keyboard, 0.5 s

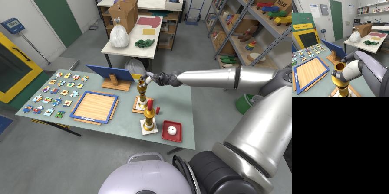R -35 422 366, -77 61 -20, -24 1 97, 9, tips 14 22 104, 14 47 104, 5 39 52, -9 36 47. Base. Head -5 57. Camera 680, 0 84 55, 100 0 0

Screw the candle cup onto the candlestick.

> d3 r1 w3 e13 x9
